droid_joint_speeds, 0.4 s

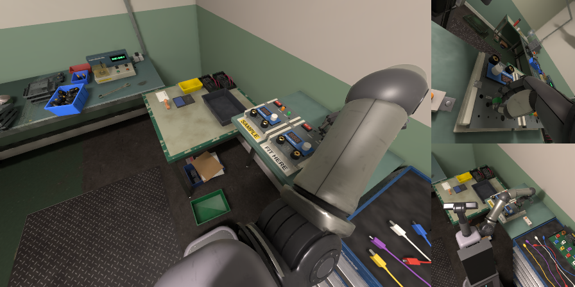R joints 145 46 -71 62 41 -100 -149, 243 -562 84, -2 3 -100, 47 88 1, 7, tips 13 29 104, 21 50 105, 5 48 105, -9 36 47. Torso joints 801. Base. Head -26 54. Camera 116 -35 505, 53 -25 -81, -44 -90 0

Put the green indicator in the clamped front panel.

[-0.05, 0.06, 0.06, -0.05, -0.02, -0.01, 0.03, 1.00, 0.000, 0.000, 0.000, 0.000, 0.000, 0.000, 0.000, 0.000, 0.000, 0.000, 0.000, 0.000, 0.000, 0.000, 0.000, 0.000, 0.00, 0.00]
